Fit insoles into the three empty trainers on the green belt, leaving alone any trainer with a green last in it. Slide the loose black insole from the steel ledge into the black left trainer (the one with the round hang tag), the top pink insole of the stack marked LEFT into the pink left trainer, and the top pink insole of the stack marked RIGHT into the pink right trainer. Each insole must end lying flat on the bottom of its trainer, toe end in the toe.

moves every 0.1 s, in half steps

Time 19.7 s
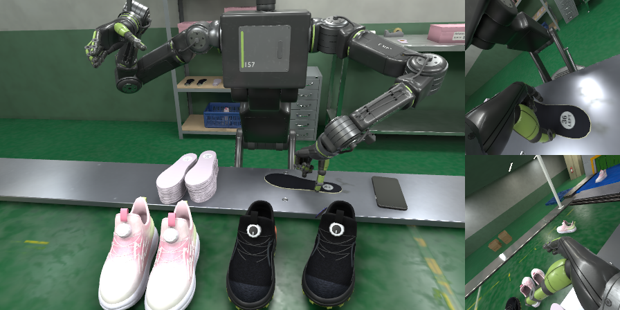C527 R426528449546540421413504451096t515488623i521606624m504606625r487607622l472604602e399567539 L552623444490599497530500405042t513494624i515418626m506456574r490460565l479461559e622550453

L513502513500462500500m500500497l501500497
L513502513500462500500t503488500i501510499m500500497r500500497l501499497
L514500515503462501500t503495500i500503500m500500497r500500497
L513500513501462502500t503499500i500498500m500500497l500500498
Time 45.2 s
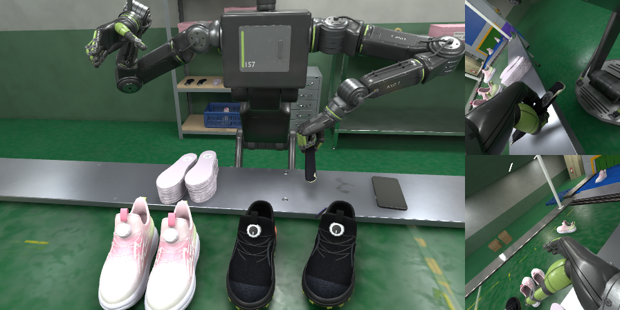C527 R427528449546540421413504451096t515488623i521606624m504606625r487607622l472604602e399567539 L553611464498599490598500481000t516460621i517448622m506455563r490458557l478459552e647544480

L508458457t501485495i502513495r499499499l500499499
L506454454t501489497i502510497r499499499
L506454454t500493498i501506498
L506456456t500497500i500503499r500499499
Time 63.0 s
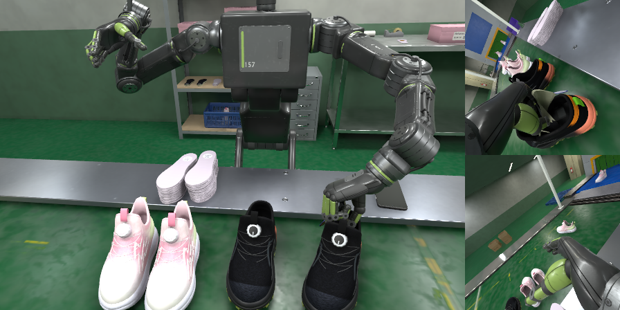C527 R427528449546540421413504451096t515488623i521606624m504606625r487607622l472604602e399567539 L549611377491596474595501468004t517468624i516442624m507457572r490459564l479461558e606550445

Lt498499500i500496501
L501502502500502500500t498498500m500500499r500500499l500500499
L504496502500508500500i499496501r500500498
L505490504500514500500t498500500
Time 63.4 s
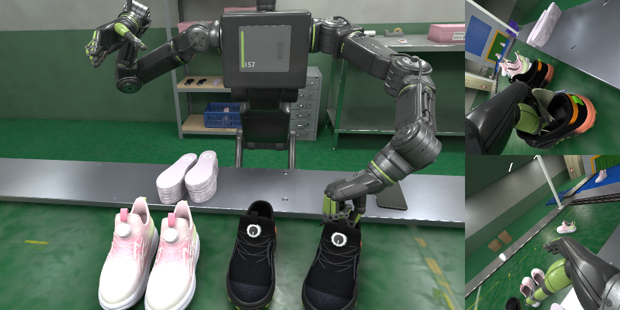C527 R426528448546540421413504451096t515488623i521606624m504606625r487607622l472604602e399567539 L550610377490596475594501465003t517466624i516440624m507457571r490459563l478461557e606550445

L505482504500518500500
L508476505497516499500t498502500
L513472506496508500500i500498501r500500501
L518474505495502503500t499501500i500499500
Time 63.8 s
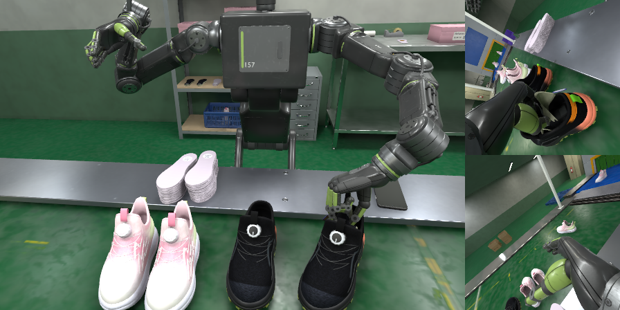C527 R426528449546540421413504451096t515488623i521606624m504606625r487607622l472604602e399567539 L551606378487596474590500457005t516467624i515438625m507457571r490460563l478461557e606548444

L514480503t500499500i500501500r500500501
L508488497498500501500t501500500i500500499r500500499
L500482493494500502500t501502500i500497500r500500499
L495474492492500503500t500508500i500491500m500500501r500500499
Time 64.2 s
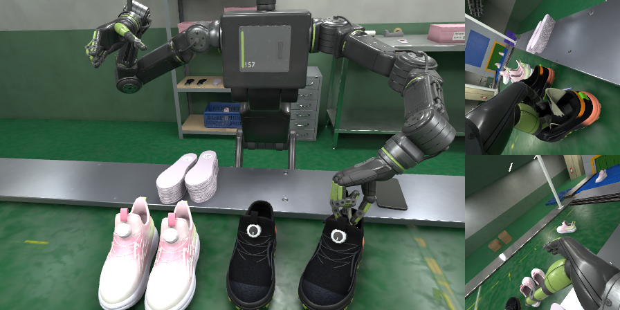C527 R426528448546540421413504451096t515488623i521606624m504606625r487607622l472604602e399567539 L552602376485594470590500456007t517468624i516437625m507457571r490460563l478461557e608547445

L497472492493500504500t499521501i499479501m500500502r500500502l500500502
L500474496492500505500t498520501i499481501
L500474496490500504500t499515500m499500502
L500476496492500503500r500500502l501500501e508488502
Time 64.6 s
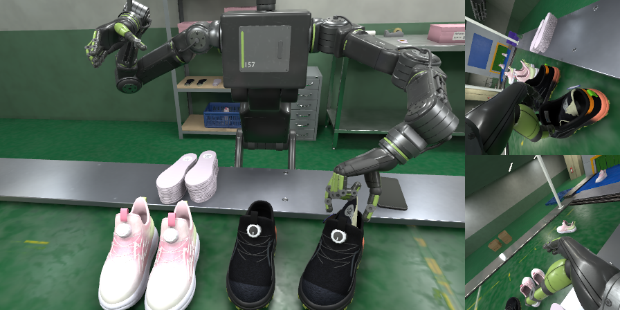C527 R427528449546540421413504451096t515488623i521606624m504606625r487607622l472604602e399567539 L552597375483592465590500456036t515488625i515417626m507457573r490460564l478461559e610546446

Le503492501
Li500499500
L501498502t499501500
hold
L501500502497502502500t499490500i500508500
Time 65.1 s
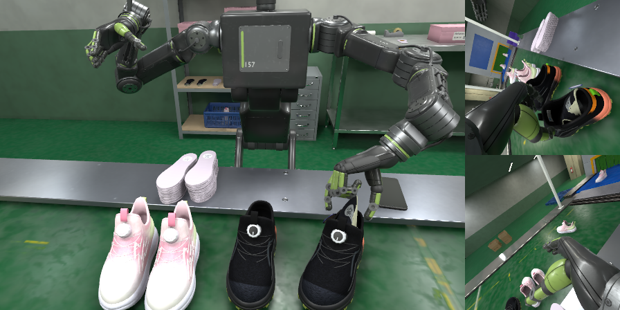C527 R426528449546540421413504451096t515488623i521606624m504606625r487607622l472604602e399567539 L551596374482591464590500456040t515491624i515416626m506457574r490460566l479461559e611545446

L503510501492512505500t500488500i500511500
L506520501488516507500t500488500i500511500
L504522500488510507500t500490500i500513500
L503516501489504505500t500491500i500513500
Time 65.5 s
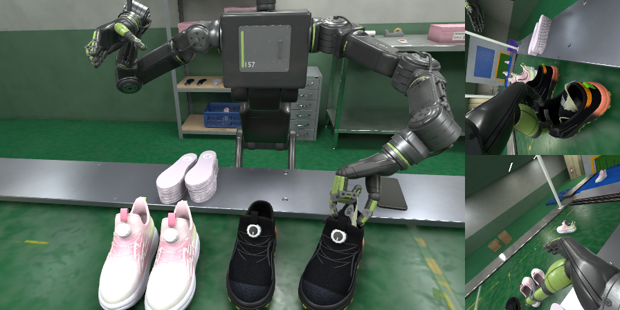C527 R426528449546540421413504451096t515488623i521606624m504606625r487607622l472604602e399567539 L551600374475587458586501449018t515476624i515431626m506457574r490460566l479461559e611548447

L501514502490502504500t500491500i501512500
L501512502493500504500t500491500
L501510502t501498500i501505499r500500499
L500506500t500501500i500502500r499500500
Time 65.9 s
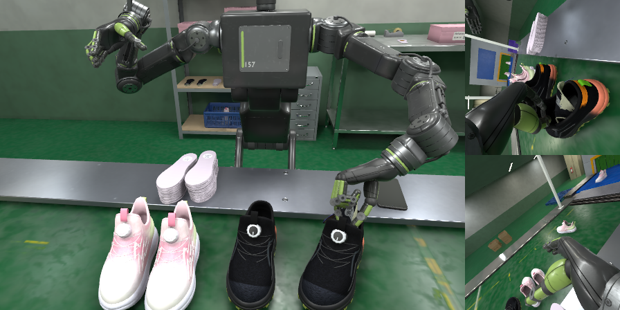C527 R427528449546540421413504451096t515488623i521606624m504606625r487607622l472604602e399567539 L551602374473585455586500449005t515469624i516441625m506457574r490460566l479461559e612551448

L500504500t500499499i500503499
Lt500497499m500500499r500500499l500500499
L501498502t500498500i500499500m500500501r500500501l500500501
Lt500499500i500501500m500500499r500500499l500500499
L501500502m500500498r500500499
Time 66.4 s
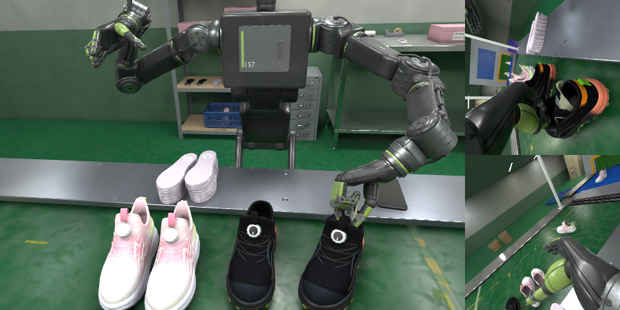C527 R427528449546540421413504451096t515488623i521606624m504606625r487607622l472604602e399567539 L551603373473585455586500449003t515467624i516442625m506457573r490460565l478461559e612551448

Lt500499500r500500497l500499498
L501500502i500498500m500500501r500500501l500500501
hold
hold
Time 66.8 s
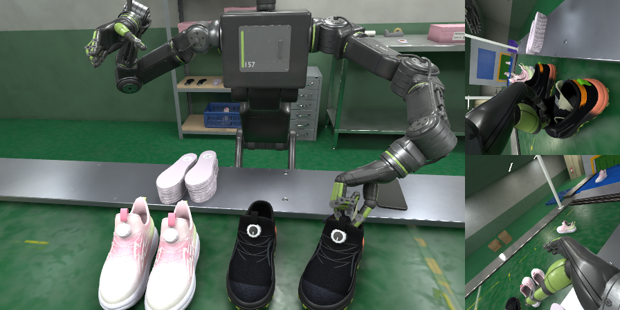C527 R426528449546540421413504451096t515488623i521606624m504606625r487607622l472604602e399567539 L551603373473585455586500449002t515466624i516442625m506457574r490460566l478461560e612551448

Lm500500501
L501500502l501500500
L501504502
L501506502
L500508500
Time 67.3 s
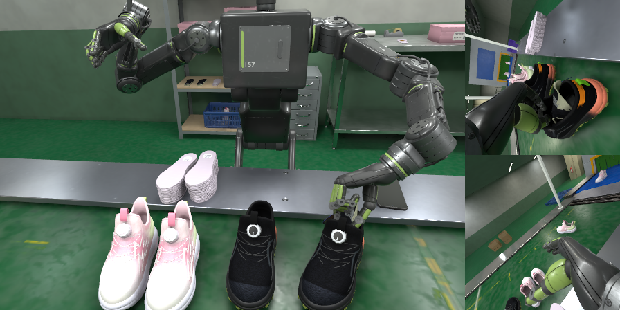C527 R426528449546540421413504451096t515488623i521606624m504606625r487607622l472604602e399567539 L551605373473585455586500449003t515466624i516441625m506457574r490460566l479461560e611552448

L500508500t500499500
L501508502
L503506501
L502508499
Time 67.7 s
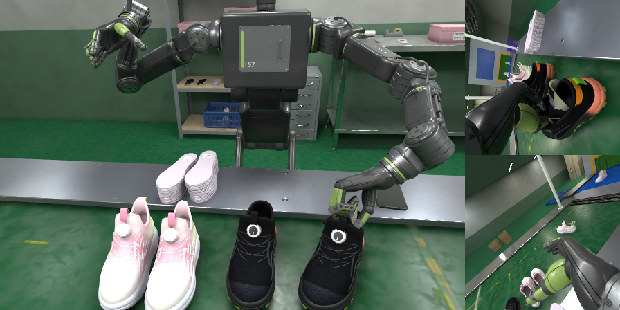C527 R426528449546540421413504451096t515488623i521606624m504606625r487607622l472604602e399567539 L551607373473585455586500449002t515465624i516441625m506457574r490460566l479461560e611553448

L500508500
L498508501
L501510502
L501512502t501501501e497500499
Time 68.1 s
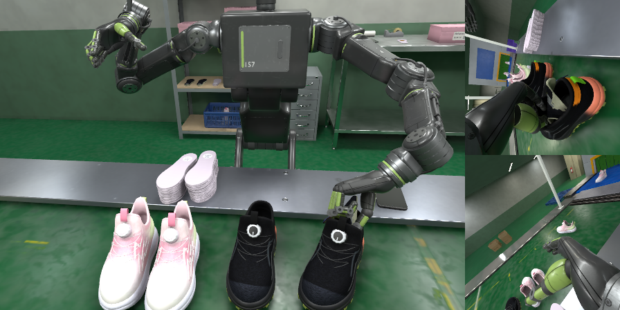C527 R426528449546540421413504451096t515488623i521606624m504606625r487607622l472604602e399567539 L550609373473585455586500449001t513465624i516441625m506457574r490460566l479461560e609554447

L503512501t502501501
L503512501t503502501
L503512501t504502501
L503512501t504503501
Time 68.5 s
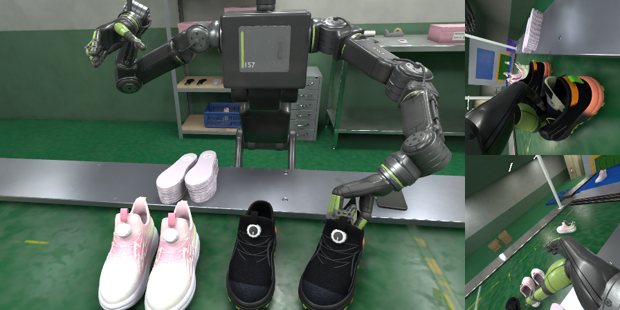C527 R426528449546540421413504451096t515488623i521606624m504606625r487607622l472604602e399567539 L550610372472585455586500448000t513464624i516441625m506457574r490460566l479461559e609554447

L503514501t505503501
L504518500
L504518500t506503501
hold
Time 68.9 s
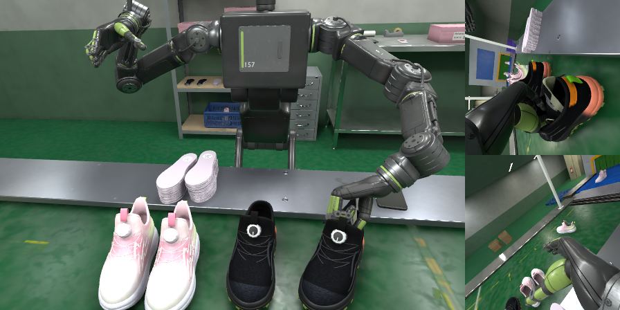C527 R426528449546540421413504451096t515488623i521606624m504606625r487607622l472604602e399567539 L550611373472584454586500448000t512464624i516441625m506457574r490460566l479461559e608555447

L506516498t507504501
Li499499501
Lt508504501
L506512498
L507500500t509505501
L508486502m500499500
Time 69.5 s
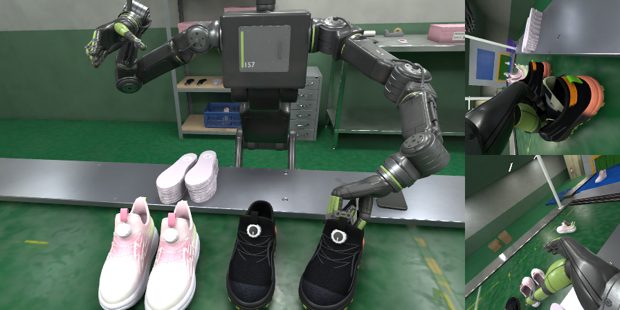C527 R426528449546540421413504451096t515488623i521606624m504606625r487607622l472604602e399567539 L550611373472584454585500448001t514465624i515440626m506457574r490460566l479461559e608555447

L510474505t509505501
L510464508
L508456509t504502501
L505452508t498500500m500501500
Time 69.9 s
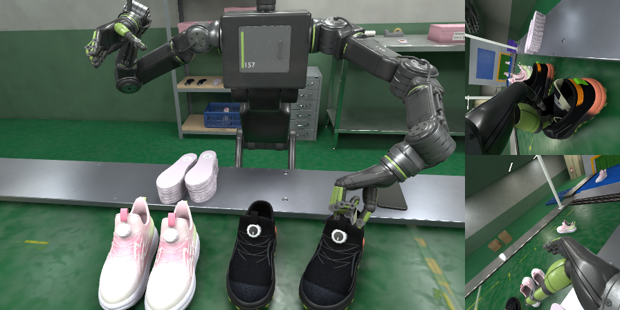C527 R427528449546540421413504451096t515488623i521606624m504606625r487607622l472604602e399567539 L551604373473585455586500449006t522469625i515440626m506456574r490460566l479461559e612552448

L504452507t494497500e515472502
L504452507t494497499
L503450505
L503452505t498499499
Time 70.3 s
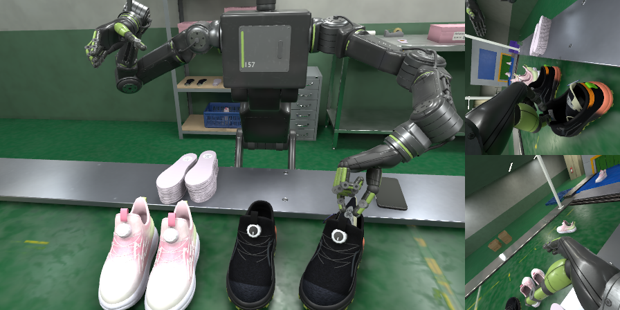C527 R426528449546540421413504451096t515488623i521606624m504606625r487607622l472604602e399567539 L552594375473585455586500449003t516466625i516441626m506457574r490460566l479461559e616546448

L503452505
L503456505
L502474503
hold
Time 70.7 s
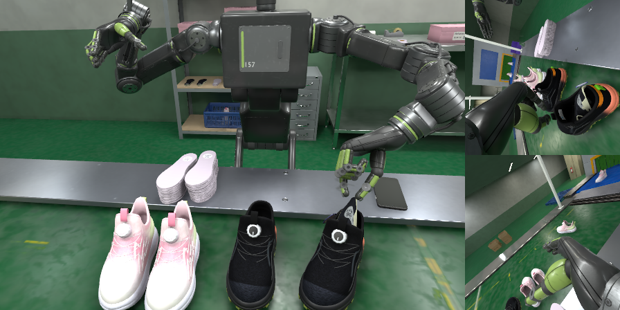C527 R427528449546540421413504451096t515488623i521606624m504606625r487607622l472604602e399567539 L552586375473585455586500449003t515466624i516441626m506457574r490460566l479461559e617543449

L501500502
hold
Li500498500
Lt500511503i499485501m500498505r500500502
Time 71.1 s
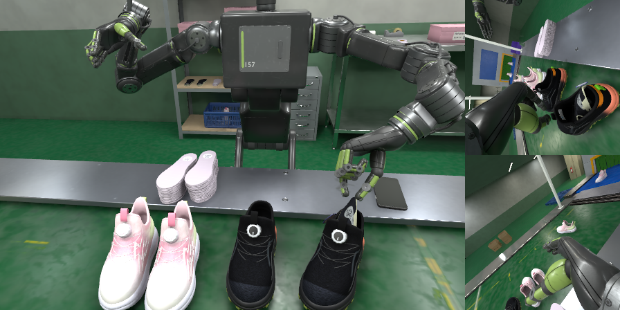C527 R427528449546540421413504451096t515488623i521606624m504606625r487607622l472604602e399567539 L552587375473585455586500449003t515466624i516441626m506457574r490460566l479461559e617543449

Lt497533502i499458497m498484527r499498517l500501510
Lt500555492i500441487m497446540r496469545l498489534
Lt501556482i502449483m496424529r496428542l493451544
Lt502538481i506470484m500430506r499415519l490416515
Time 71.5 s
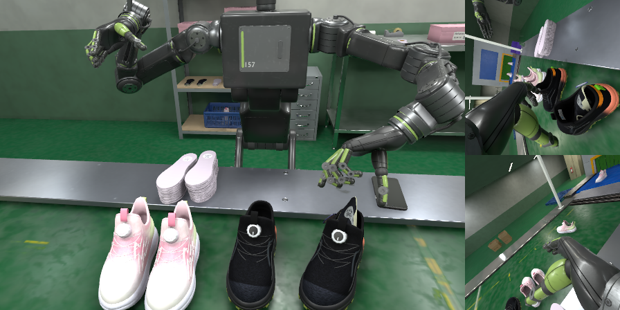C527 R427528449546540421413504451096t515488623i521606624m504606625r487607622l472604602e399567539 L552587375473585455586500449096t515517620i515384617m503410616r487432611l477450595e617543449

Lt499518488l491427491
Lt500506495i504495496l496461478
Lt500502498i502497498m500496498r500491495l500490489
L500496500501496502500t501501498m500498499
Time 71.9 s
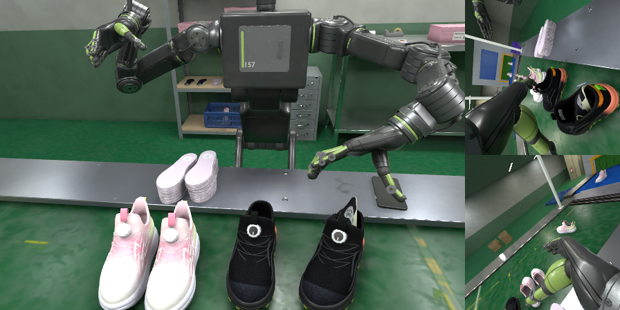C527 R427528449546540421413504451096t515488623i521606624m504606625r487607622l472604602e399567539 L552587375473585455586500449096t515535608i521371608m504371609r488372606l469378587e617543449

L495496496506486510500t500501498
L491496494513478518500
L490494492516474518500
L490494492516474518500e504504502
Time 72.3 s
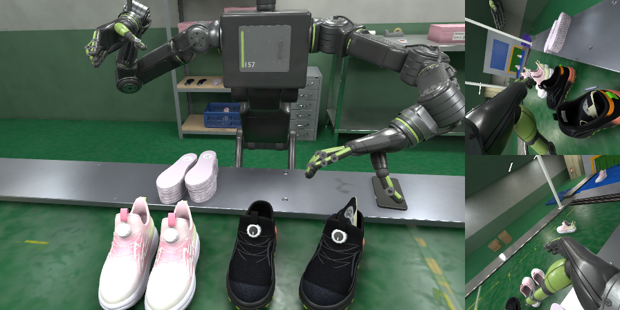C527 R427528449546540421413504451096t515488623i521606624m504606625r487607622l472604602e399567539 L550586374471586458592513462096t515536606i521370607m504370608r487369605l470378587e617545449

L490494492514474519500
L490494492514474519500
L490494492516474518500
L489494490516474518500
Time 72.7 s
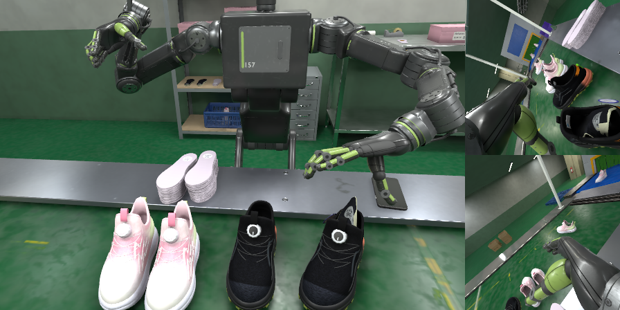C527 R427528449546540421413504451096t515488623i521606624m504606625r487607622l472604602e399567539 L548585372466586462594529483096t515536606i521370607m504370608r487369604l470378587e619547450

L487494491514474519500
L489496493514474519500
L490496492514474519500
L490494492516474518500
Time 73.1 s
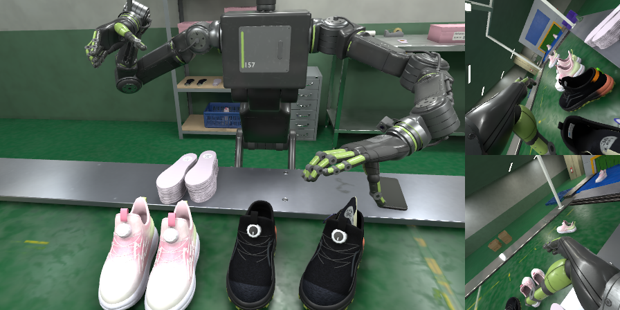C527 R427528449546540421413504451096t515488623i521606624m504606625r487607622l472604602e399567539 L545585370461585466590543506096t515536606i521370607m504370608r487369604l470378587e620550451

L490494492515474516500
L490496492513474518500
L491496494514474519500e508500505
L489494493514472519500
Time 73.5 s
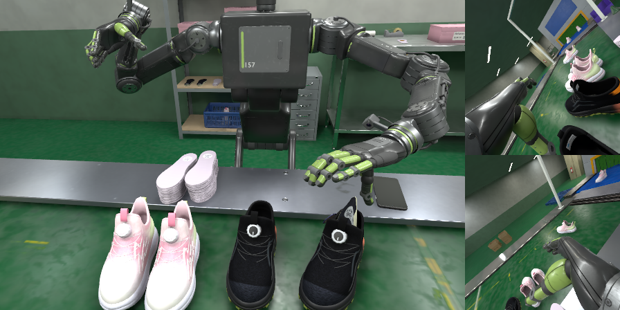C527 R427528449546540421413504451096t515488623i521606624m504606625r487607622l472604602e399567539 L542584368456584468580553529096t515536606i521370607m504370608r487369604l470378587e621550453

L490494492515474516500
L491502494514478515500
L491516494506486510500
L491532496
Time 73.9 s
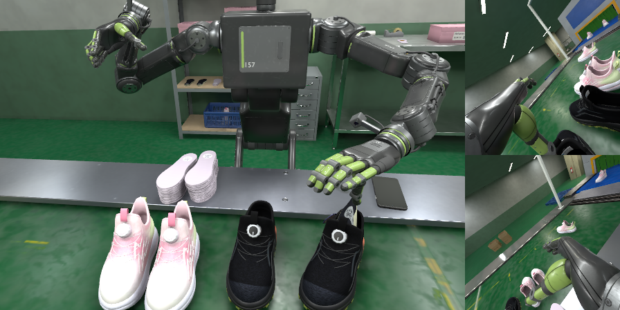C527 R426528449546540421413504451096t515488623i521606624m504606625r487607622l472604602e399567539 L539585366453582468568557546096t515536606i521370607m504370608r487369604l470378587e621551453

L493538497500500500500
L494534499
L497518499
hold
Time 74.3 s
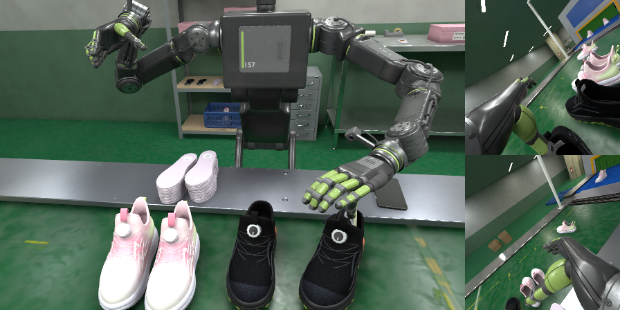C527 R427528448546540421413504451096t515488623i521606624m504606625r487607622l472604602e399567539 L538592365452582468568557546096t515536606i521370607m504370608r487369604l470378587e618556453

hold
L502512499
L501526494
L500534493
